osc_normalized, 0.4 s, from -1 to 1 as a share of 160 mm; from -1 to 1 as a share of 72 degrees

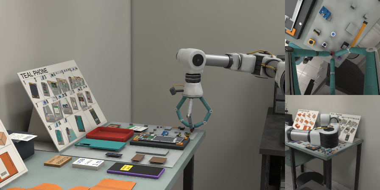R 479 -314 -2, 0 0 -100, 5 -100 0, 18, tips 0 -15 167, 13 8 168, -14 8 168. Base. Camera 153 1343 476, 30 -93 -19, -95 -30 0

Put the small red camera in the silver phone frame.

[0.005, 0.000, -0.033, 0.000, 0.000, 0.000, 0.79, 0.000, 0.000, 0.000, 0.000, 0.000, 0.000, 0.000, 0.000, 0.000, 0.000, 0.000, 0.000]
